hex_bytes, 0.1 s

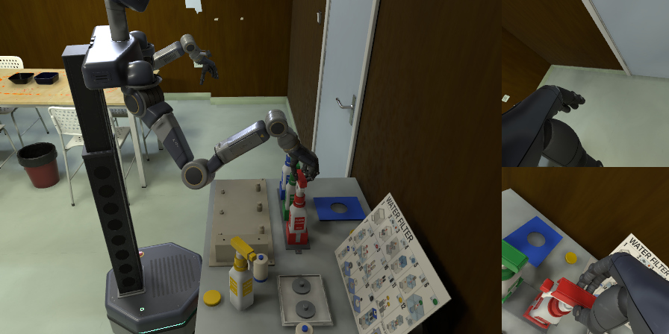R 173 713 1070, -8 100 1, 99 7 9, 18, tips 15 29 124, 25 62 125, 6 63 124, -10 43 56, -22 42 51. L -219 673 1931, 0 100 0, -59 0 -81, 96, tips 15 12 123, 21 -106 124, 4 -106 125, -13 -107 122, -28 -104 102. Base. Camera 986, 0 53 85, 100 0 0

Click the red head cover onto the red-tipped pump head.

8018008067ED80481BF7D800800800800800800800800800800800800800800800800800800800800800000800800800800800800800800800800800800800800800800800800
